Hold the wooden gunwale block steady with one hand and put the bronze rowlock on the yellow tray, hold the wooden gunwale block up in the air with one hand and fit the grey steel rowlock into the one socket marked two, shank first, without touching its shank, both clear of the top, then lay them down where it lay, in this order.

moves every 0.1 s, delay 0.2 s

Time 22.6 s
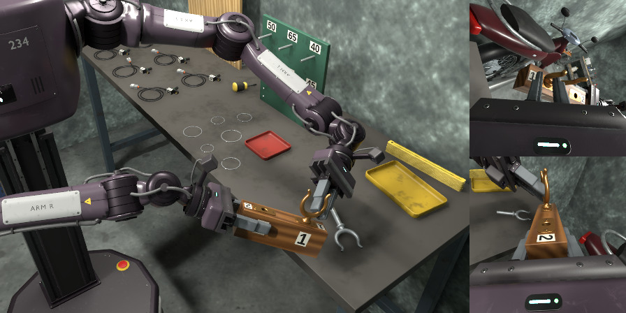C538 R520665407593537495506473404045e380642389 L545662410460524412443418504013e501609508

hold
L498497501
L499494502
L501488504
L504483505
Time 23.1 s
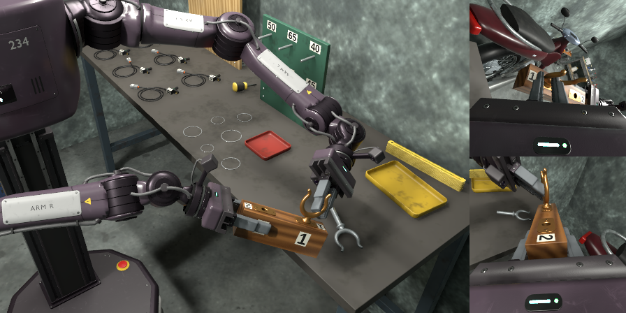C538 R520665407593537496507473404045e380642389 L546661410460524412443418504012e501609508

L506478507
L507474508
L508472509
L508471509
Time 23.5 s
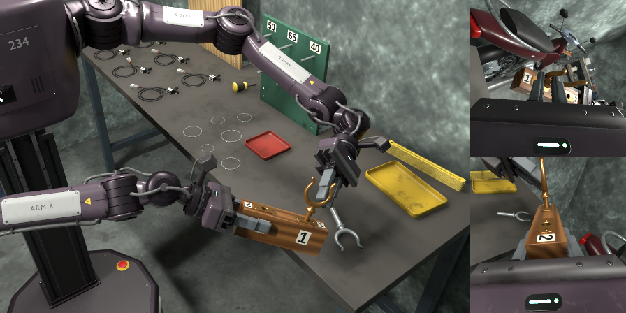C538 R520664407593536496507472404045e380642389 L548654412460524412443418503011e502605510

L505477506
L502484504
L500491503
hold
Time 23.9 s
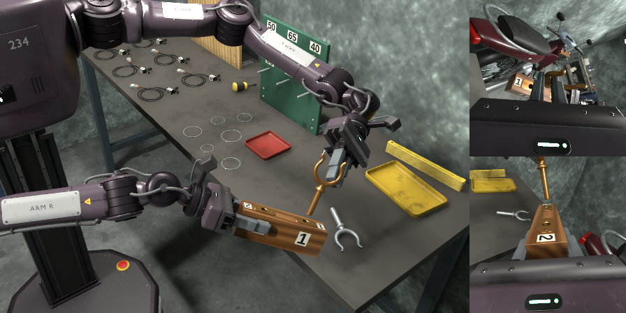C538 R520665407593537495506473404045e380642389 L552644415460524412443418504010e502601512

hold
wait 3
L496497500
hold
hold
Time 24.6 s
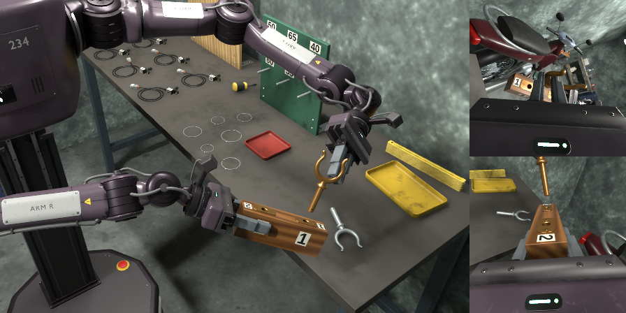C538 R520665407593537496506473404045e380642389 L552644415459524412443418504010e502600512

L501499503502497503500
L505501506504492507500
L511504511508486513500
L516507517511481519500
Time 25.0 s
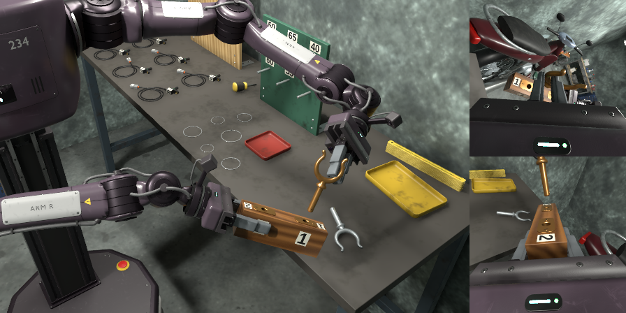C538 R520665407593537496506473404045e380642389 L553644416462524411446416500010e501600514

L519509519511478521500
L520510519510477522500
L520511519509476523500
L520511520508476523500
